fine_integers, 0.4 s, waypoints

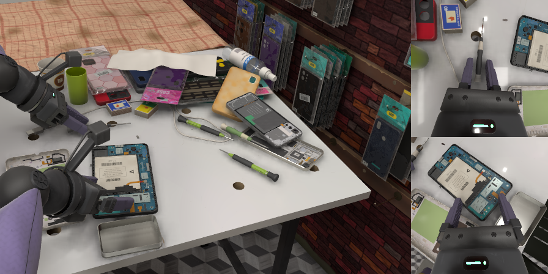R 406 -37 30, 67 44 -60, 54 -84 0, 68. L 408 184 15, 72 -7 -70, -9 -100 0, 23. Camera 300 -595 551, 35 73 -59, 92 -39 7
40557,-3679,2990,-24910,-7383,-12550,6757,40759,18385,1451,28563,-1247,12094,2338

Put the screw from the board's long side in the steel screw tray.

40580,-3623,2989,-24909,-7388,-12556,6757,42117,17577,3774,28796,-1412,11377,2364
